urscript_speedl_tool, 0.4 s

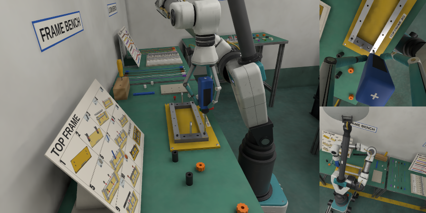R 131 354 692, 0 100 0, 100 0 3, 39, tips 0 -21 197, 24 14 199, -25 15 198. Base. Camera 510, -3 46 89, 100 7 0

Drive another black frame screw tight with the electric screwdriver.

speedl(in_tool([0.000, 0.000, 0.008, 0.00, 0.00, 0.00]), a=5)
rq_move(220)
set_thumb([0.000, 0.000, 0.000])
set_index([-0.002, 0.001, 0.000])
set_middle([0.000, 0.000, 0.000])
set_base([0.000, 0.000, 0.000])
